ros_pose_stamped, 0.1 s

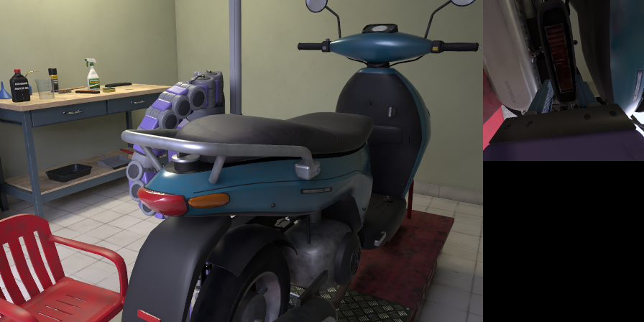R 610 -94 777, 71 70 0, 0 0 100, 45. Base. Camera 1822 -269 1306, -94 22 -27, 23 97 0
pose: {position: {x: 0.6104, y: -0.0939, z: 0.7775}, orientation: {x: 0.272, y: 0.654, z: 0.651, w: 0.272}}
gripper: {position: 0.0450}
base: {forward: 0.0000, left: 0.0000, turn_left: 0.000}

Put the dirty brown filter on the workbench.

pose: {position: {x: 0.6205, y: -0.0827, z: 0.7703}, orientation: {x: 0.276, y: 0.651, z: 0.653, w: 0.273}}
